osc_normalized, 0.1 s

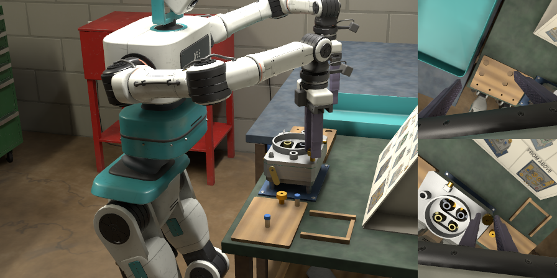R 498 -121 129, 0 0 -100, 53 -85 0, 32. L 443 260 148, 0 0 -100, 59 -81 0, 128. Base. Camera 826 -1628 794, -34 86 -38, 93 36 -4

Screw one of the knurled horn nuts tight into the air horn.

[0.000, 0.000, 0.000, 0.000, 0.000, 0.000, 1.00, 0.000, 0.000, 0.000, 0.000, 0.000, 0.000, -0.99, 0.000, 0.000, 0.000]
